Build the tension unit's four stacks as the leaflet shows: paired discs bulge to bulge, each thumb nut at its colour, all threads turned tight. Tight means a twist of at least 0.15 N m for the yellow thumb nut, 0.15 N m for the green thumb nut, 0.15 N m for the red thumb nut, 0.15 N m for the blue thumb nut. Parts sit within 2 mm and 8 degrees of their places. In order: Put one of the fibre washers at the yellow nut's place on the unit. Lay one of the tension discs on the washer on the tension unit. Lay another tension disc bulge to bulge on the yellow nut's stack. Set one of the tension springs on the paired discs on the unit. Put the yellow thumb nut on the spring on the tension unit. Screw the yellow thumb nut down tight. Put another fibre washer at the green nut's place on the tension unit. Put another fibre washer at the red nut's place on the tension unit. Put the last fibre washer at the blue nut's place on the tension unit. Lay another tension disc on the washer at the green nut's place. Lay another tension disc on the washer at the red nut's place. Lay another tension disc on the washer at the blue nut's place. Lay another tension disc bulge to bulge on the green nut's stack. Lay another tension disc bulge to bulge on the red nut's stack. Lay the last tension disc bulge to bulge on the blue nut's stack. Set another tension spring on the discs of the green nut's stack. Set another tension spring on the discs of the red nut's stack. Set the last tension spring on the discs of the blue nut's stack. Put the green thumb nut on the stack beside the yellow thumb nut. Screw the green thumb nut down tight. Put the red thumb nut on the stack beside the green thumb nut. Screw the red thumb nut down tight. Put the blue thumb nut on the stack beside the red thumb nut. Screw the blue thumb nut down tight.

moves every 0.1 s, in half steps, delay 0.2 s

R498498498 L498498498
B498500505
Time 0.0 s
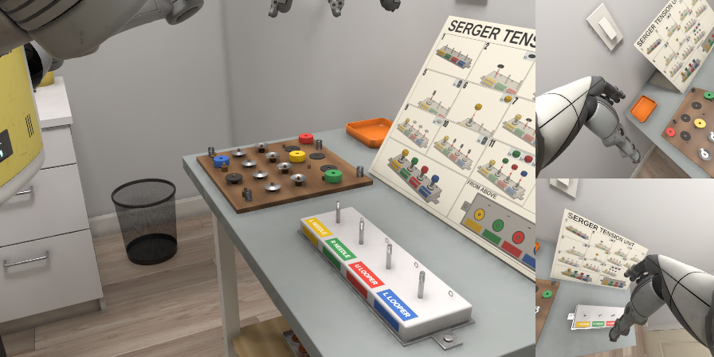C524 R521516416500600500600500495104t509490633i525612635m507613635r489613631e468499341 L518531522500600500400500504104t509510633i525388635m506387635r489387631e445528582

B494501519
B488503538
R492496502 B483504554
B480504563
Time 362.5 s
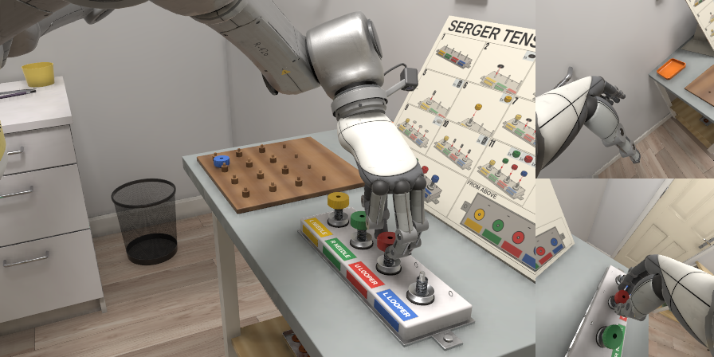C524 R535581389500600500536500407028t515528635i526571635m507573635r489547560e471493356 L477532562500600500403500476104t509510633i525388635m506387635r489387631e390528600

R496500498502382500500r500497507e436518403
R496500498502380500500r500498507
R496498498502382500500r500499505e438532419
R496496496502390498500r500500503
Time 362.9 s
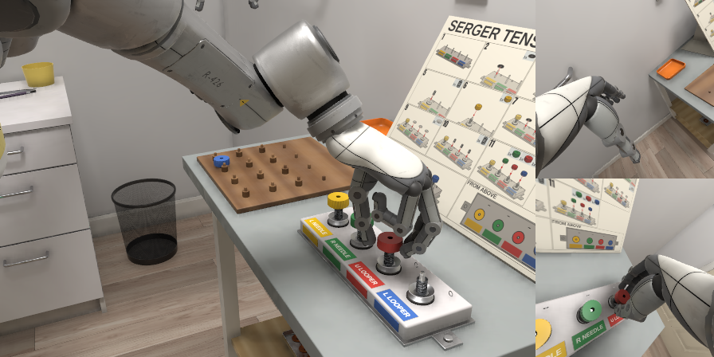C524 R535582389500600499589500454031t515527635i526574635m507574635r489544565e459495337 L477531562500600500403500476104t509510633i525388635m506387635r489387631e390528600

R498498496502398498500r500500502
R500498498504410500500
R502496498504424500500
R502494498502432498500
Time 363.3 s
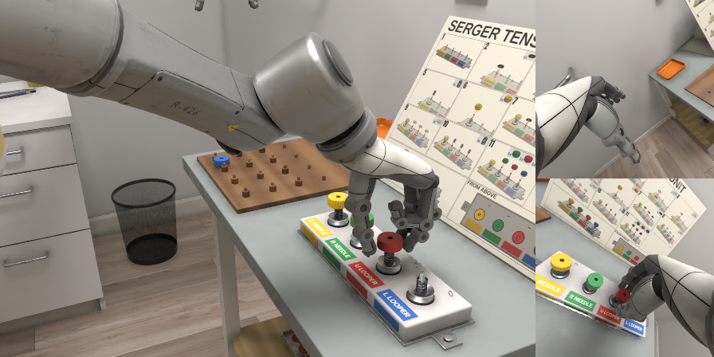C524 R534582389500600499592501538031t515527635i526574635m507574635r489543571e449499325 L477531562500600500403500476104t509510633i525388635m506387635r489387631e390528600

R500496498500434498500e516522503
R498498500500428500500e526554497
R498500500500422502500e534570500
R498498500500414500500
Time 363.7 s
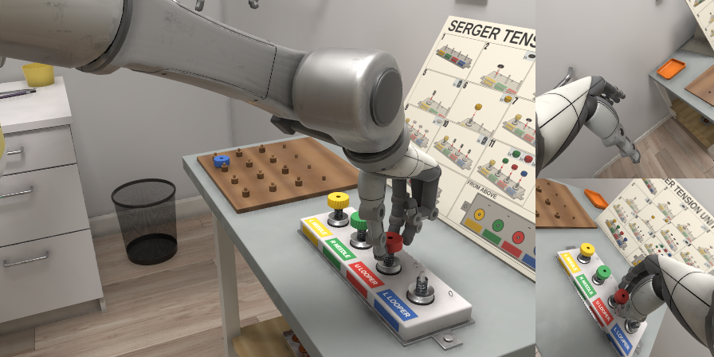C524 R535581388501600500564500577031t515527635i526574635m507574635r489543571e449499325 L477532562500600500403500476104t509510633i525388635m506387635r489387631e391528600

R496498500500400500500
R498496502500388502500
R498498502500382502500
R498500502498382502500e587538600
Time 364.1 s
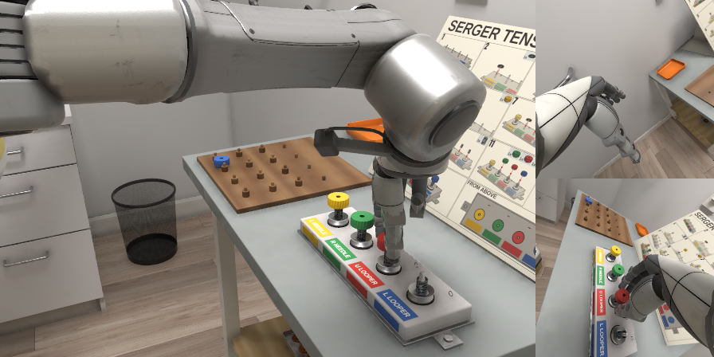C524 R535581388502600500505500600031t515527635i526574635m507574635r489543571e457511327 L477531562500600500403500476104t509510633i525388635m506387635r489387631e391528600

R498500500496382502500
R498498500496380500500e571520615
R498500500496380500500
R498498500494382500500e544510596
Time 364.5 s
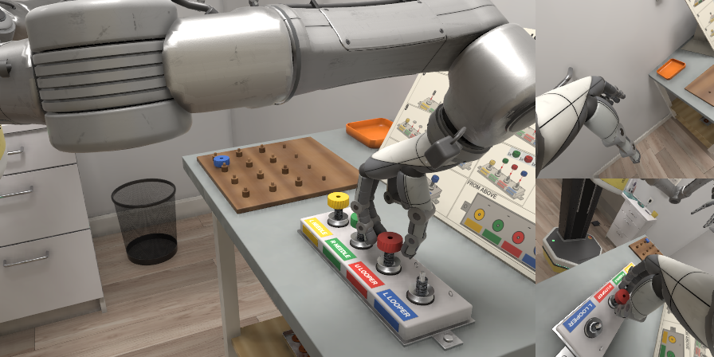C524 R536581389501600502430500571031t515527635i526574635m507574635r489543571e473519344 L478531562500600500403500476104t509510633i525388635m506387635r489387631e390528600

R498498500494382500500e532488585
R498496500494396500500e517470565
R496496500494436500500
R498496498496474500500
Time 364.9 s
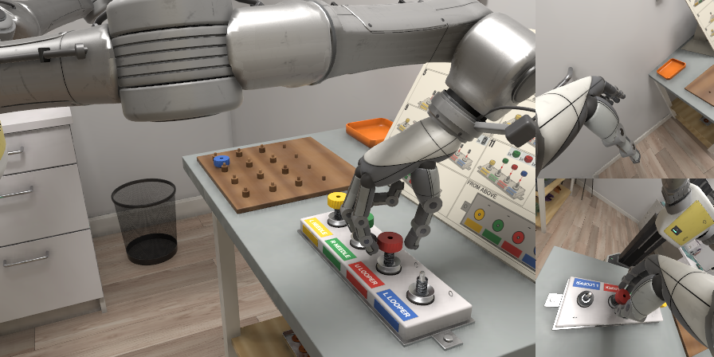C524 R536582389500600503400501497031t515527635i526574635m507574635r489543571e481519361 L478532562500600500403500476104t509510633i525388635m506387635r489387631e390528600

hold
hold
hold
hold
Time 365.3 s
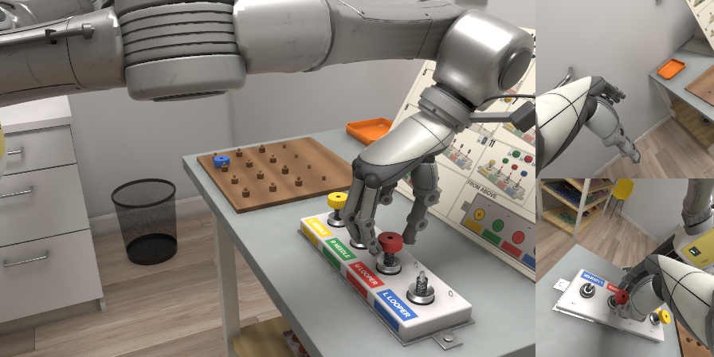C524 R536581389500600501403500477031t515527635i526574635m507574635r489543571e482517365 L477531562500600500403500476104t509510633i525388635m506387635r489387631e390528600

R496498498498502498500t501504500i500497500m500497500
R496500496t501507500i500495500m500495500
R498500496500504500500i500495500m500495500
R498498498500506500500i500495500m500495500
R498498498500514500500i500499499m500499499
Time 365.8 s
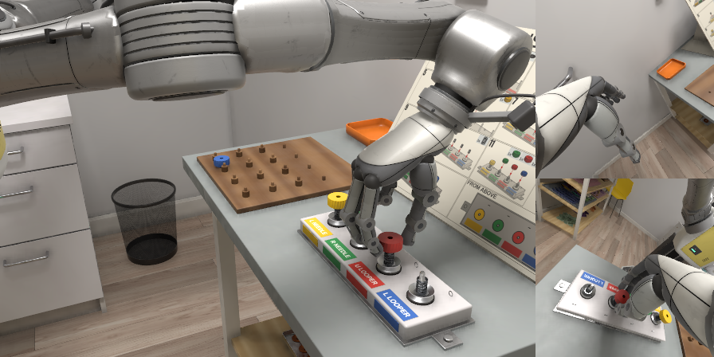C524 R535581389501600500402501478025t515530635i526571636m507571635r489543571e482516364 L477531562500600500403500476104t509510633i525388635m506387635r489387631e390528600

R498500498500530500500t501509498i499497499m499496498r500500499
R498500498502564500500t502516495i499494498m499493497r500500497e498502494
R498500496502596500500t502520494i498491498m499491497
R496498496502612500500t502518494m500492497r500500497e480492449
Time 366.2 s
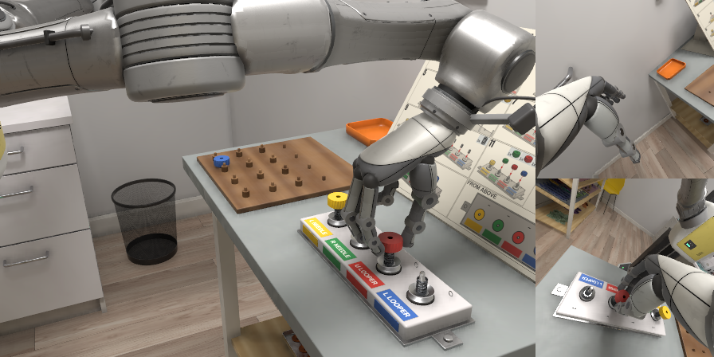C524 R536581389500600500401500489022t515531635i526570635m507570635r489543571e482517364 L477532562500600500403500476104t509510633i525388635m506387635r489387631e390528600

R496498496502618500500t501518494i498490497r500500497
R496498496502618500500t501517495m500492497r500500497e452478414
R496498496502618500500t501517495r500500497
R496498498502618500500t501517495r500501497e432468409
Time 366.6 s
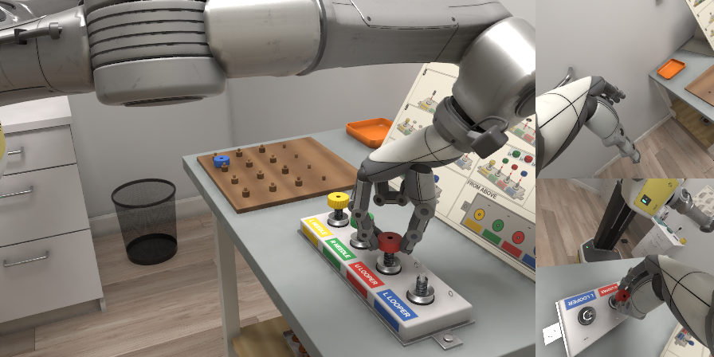C524 R536582389501600499419501558020t516533634i526569636m506569635r489543567e477515354 L477531562500600500403500476104t509510633i525388635m506387635r489387631e390528600

R496498498502620498500t501517495r500501497
R496498498502620498500t501517494r500501497e423450429
R496498496502616498500t501517495r500501498
R498498498502596498500t501517495
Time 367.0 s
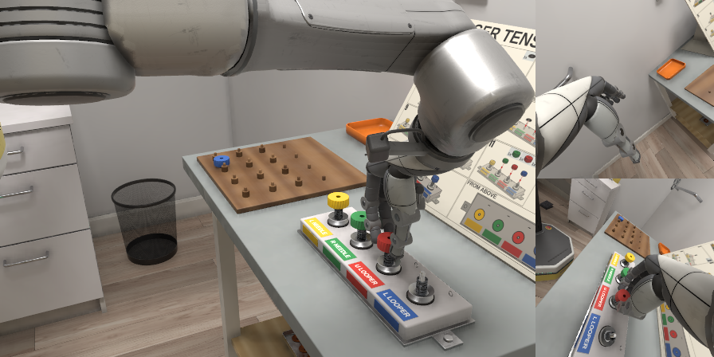C524 R535582389500600499488501599020t516533634i526569635m506569635r489544563e464508335 L477531562500600500403500476104t509510633i525388635m506387635r489387631e390528600

R498498498502576496500t500516495m500491497r500502499e466448494
R498498498502566496500t500516495
R498498498502562498500t500517495
R498498498500556498500t500517495m500492497e493454524
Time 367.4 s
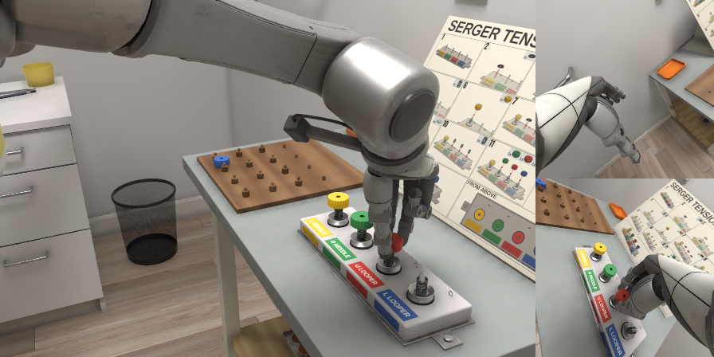C524 R535582389499600499554501584020t516534634i526570635m506569635r489546561e452497329 L477531562500600500403500476104t509510633i525388635m506387635r489387631e390528600

R496498500500552500500t500517495e494492500
R496500500500550500500t500517495e495528476
R498498498500550498500t500517495e499544470
R498498498500566498500t500517495e507554476
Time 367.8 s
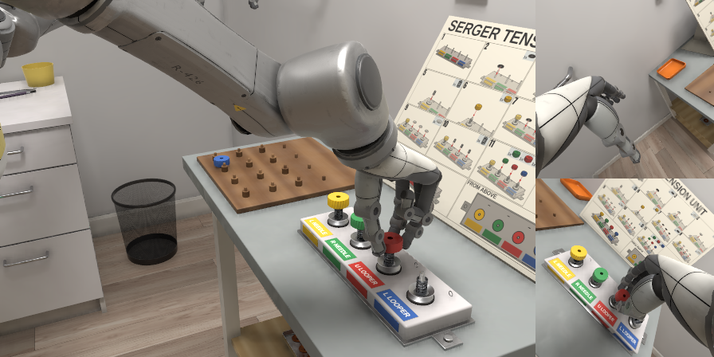C524 R535582389499600500583501555020t516533634i526570635m506569635r489547560e450489331 L477532563500600500403500476104t509510633i525388635m506387635r489387631e391528600

R498498498500592498500t500517495e524550495
R498498498500612498500t500517495
R500498500500618498500t500517495
R500498500500618500500t500517495e570486583
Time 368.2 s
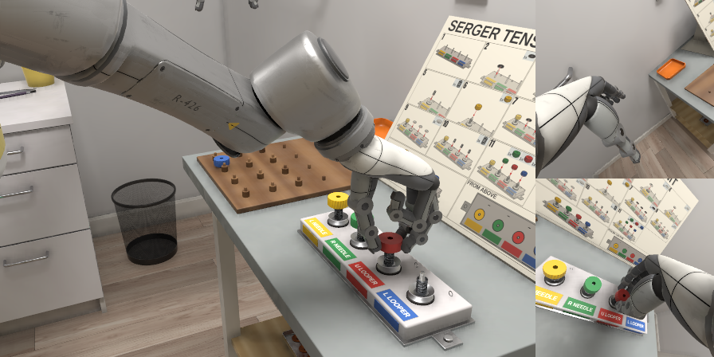C524 R535582389500600500599500511020t516534634i526570635m507569635r489547560e450498326 L477531562500600500403500476104t509510633i525388635m506387635r489387631e390528600

R500498500500618500500t500517494
R500498498498618502500t500518494e569486603
R500498498498618502500t500518494
R498498498498616502500t500518495m500494498e557498604
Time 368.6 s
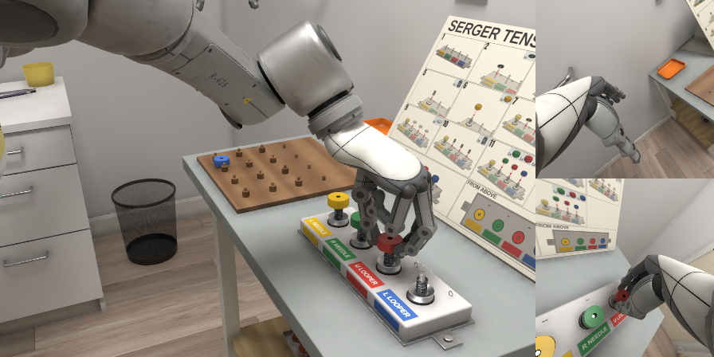C524 R535582389501600502575500434020t516533634i526569635m507569635r489547560e463497340 L477532562500600500403500476104t509510633i525388635m506387635r489387631e391528600

R498498498498616502500t500519495i499492498e548502600
R498498498500596502500t499519495
R498498498500560500500t499519494
R498498498500528500500t499518494i498491497m500493497
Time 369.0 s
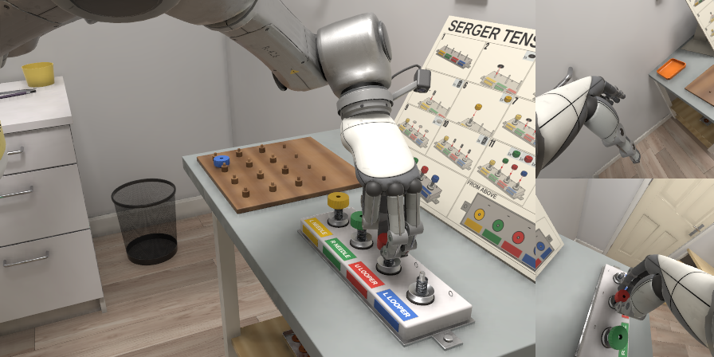C524 R535582389501600501502501400020t515532635i526568635m507568635r489547560e474496359 L477532562500600500403500476104t509510633i525388635m506387635r489387631e390528600

Rt499518494
Rt499516495i498492498m500494498
Rt498513496i499494498m500496498
Rt498512496
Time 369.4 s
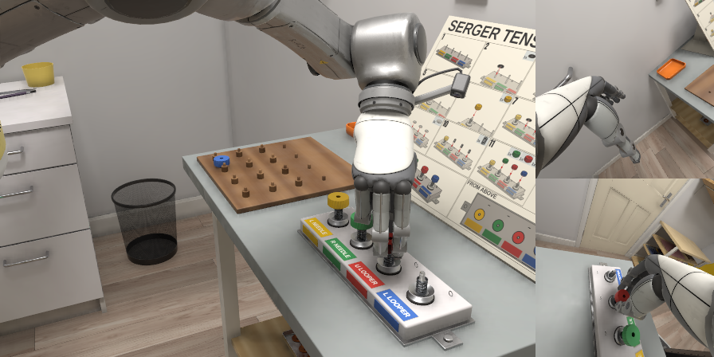C524 R535582389501600501474501404020t516533634i526569635m507568635r489547560e476498364 L477531562500600500403500476104t509510633i525388635m506387635r489387631e390528600

R498498498500498500500t499506498i499497499m500498499
R498498498500494500500t500500501i499500500m500499500
R498498498500480500500t500499500m500500501
R498498498500464500500i500501500m500501500e491492486
R498498498500438500500
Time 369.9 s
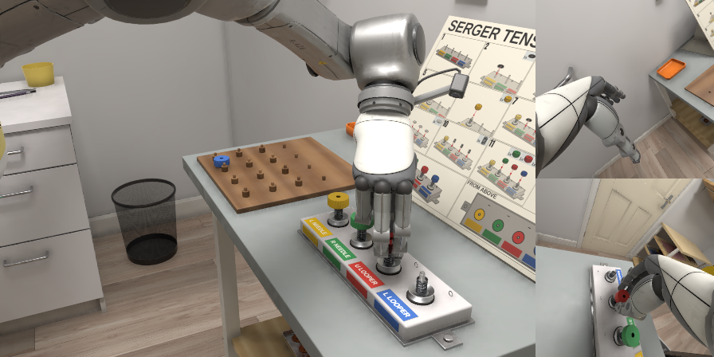C524 R535582389500600500477500403022t515531635i526570635m507569635r489547560e476497364 L477532562500600500403500476104t509510633i525388635m506387635r489387631e390528600

R498498498500410498500t500499500i500502500m500502500
R496498498500390498500t499496500i500504500m500505500e458492422
R496498498500382500500m500504500
R496498498500382500500m500502500
